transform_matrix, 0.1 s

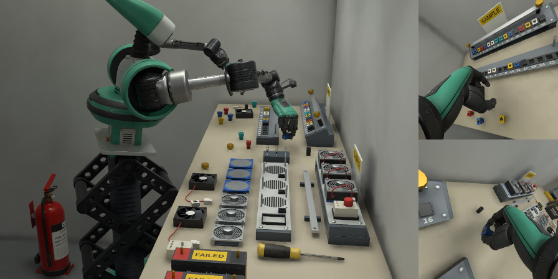R 574 -141 925, 0 1 -100, 25 -97 -1, 7, tips 14 31 124, 17 62 126, 6 44 64, -10 41 57, -21 41 52. L 498 225 1012, 0 0 -100, -100 0 0, 19, tips 15 -23 124, 15 -71 125, 6 -43 74, -10 -40 66, -21 -39 60. Base. Camera -239 -1830 1509, 27 91 -31, 96 -29 -1
right matrix: 0.969 0.245 0.001 0.574 0.245 -0.969 0.006 -0.141 0.003 -0.005 -1.000 0.925; gripper: 0.007; thumb: 0.014 0.031 0.124; index: 0.017 0.062 0.126; middle: 0.006 0.044 0.064; ring: -0.010 0.041 0.057; little: -0.021 0.041 0.052
left matrix: -0.002 -1.000 0.002 0.498 -1.000 0.002 -0.003 0.225 0.002 -0.002 -1.000 1.012; gripper: 0.019; thumb: 0.015 -0.023 0.124; index: 0.015 -0.071 0.125; middle: 0.006 -0.043 0.074; ring: -0.010 -0.040 0.066; little: -0.021 -0.039 0.060
base: 0.000 0.000 0.000

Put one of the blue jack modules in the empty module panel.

right matrix: 0.853 0.521 0.000 0.564 0.521 -0.853 0.006 -0.139 0.003 -0.005 -1.000 0.925; gripper: 0.000; thumb: 0.019 0.059 0.113; index: 0.020 0.034 0.113; middle: 0.006 0.045 0.063; ring: -0.010 0.041 0.056
left matrix: -0.002 -1.000 0.003 0.498 -1.000 0.002 -0.002 0.225 0.002 -0.003 -1.000 1.012; middle: 0.006 -0.044 0.073
